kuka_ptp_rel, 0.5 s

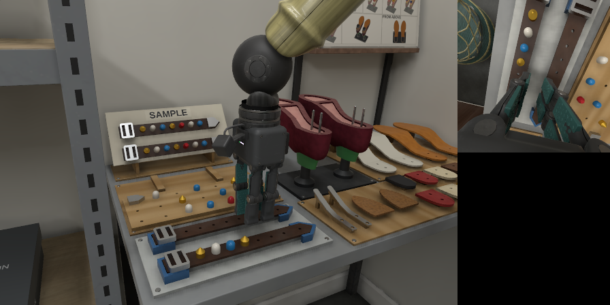R joints 135 9 29 107 -41 -42 141, 701 -44 49, 0 1 -100, 100 -4 0, 23. Torso joints 524. Camera 291 218 325, 83 -43 -35, -45 -89 2

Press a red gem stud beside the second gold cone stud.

PTP_REL {A1 -4.92, A2 4.16, A3 -0.68, A4 -11.17, A5 0.07, A6 -6.34, A7 -8.87}
SET_torso({t1 -1.1})
